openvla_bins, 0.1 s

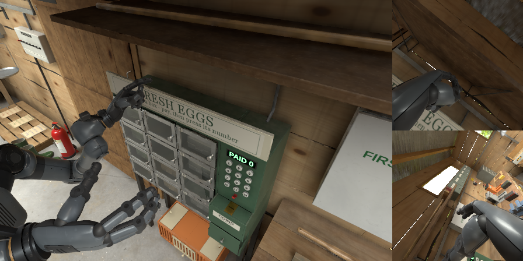R -124 87 386, 47 -67 58, 88 34 -33, 96, tips 17 -13 122, 29 106 124, 6 107 125, -18 107 121. L -154 -103 748, 100 -1 -7, -2 90 -43, 0, tips 35 -77 95, 30 -110 120, 6 -40 65, -13 -38 60. Camera 1930, -2 -78 -63

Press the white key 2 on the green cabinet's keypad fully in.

128 128 128 128 128 128 255 128 128 128 128 128 128 128 128 128 128 128 128 137 142 133 138 121 134 0 128 128 128 128 128 128 128 128 128 128 128 128
